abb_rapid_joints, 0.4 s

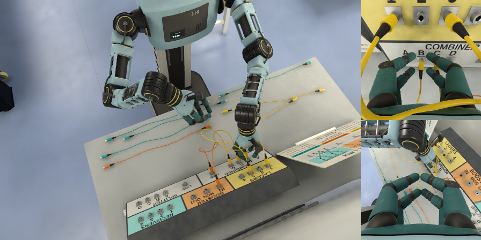R joints 60 31 -24 106 76 -96 83, 525 -99 299, 35 61 -71, 87 -50 0, 1, tips 19 -10 128, 19 7 127, -19 7 127, -19 -7 127. L joints 72 2 -59 53 39 -83 132, 673 38 101, 44 2 -90, 1 -100 -2, 19, tips 19 18 131, 19 -17 131, -19 -20 132, -19 20 132. Torso joints 639. Base. Camera 827 -285 1075, -37 12 -92, 37 93 -3
T_ROB_R: MoveAbsJ [59.6,30.8,-24.1,105.8,76.2,-96.2,82.7], vmax, fine, tool0;
T_ROB_R: g_MoveTo 0.7;
T_ROB_R: Set_thumb [18.6,-10.0,128.4];
T_ROB_R: Set_index [18.6,6.9,127.3];
T_ROB_R: Set_middle [-18.6,7.5,127.2];
T_ROB_R: Set_ring [-18.6,-6.6,127.3];
T_ROB_L: MoveAbsJ [72.1,1.9,-59.3,52.9,38.8,-82.7,132.1], vmax, fine, tool0;
T_ROB_L: g_MoveTo 19.2;
T_ROB_L: Set_thumb [18.6,18.0,131.3];
T_ROB_L: Set_index [18.6,-17.4,131.2];
T_ROB_L: Set_middle [-18.6,-20.3,132.0];
T_ROB_L: Set_ring [-18.6,19.7,131.7];
Set_torso [639.3];
Set_base [0.0,0.0,0.0];

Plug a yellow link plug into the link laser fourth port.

T_ROB_R: MoveAbsJ [57.2,29.4,-24.6,107.6,76.1,-93.9,82.3], vmax, fine, tool0;
T_ROB_R: g_MoveTo 13.7;
T_ROB_R: Set_thumb [18.6,-14.7,131.4];
T_ROB_R: Set_index [18.6,15.2,131.2];
T_ROB_R: Set_middle [-18.6,15.4,131.4];
T_ROB_R: Set_ring [-18.6,-14.7,131.3];
T_ROB_L: MoveAbsJ [72.1,5.1,-58.2,60.6,39.5,-87.7,133.9], vmax, fine, tool0;
T_ROB_L: g_MoveTo 19.4;
T_ROB_L: Set_thumb [18.6,18.4,131.3];
T_ROB_L: Set_index [18.6,-17.6,131.1];
T_ROB_L: Set_middle [-18.6,-18.7,131.7];
T_ROB_L: Set_ring [-18.6,18.2,130.7];
Set_base [0.1,0.0,0.0];
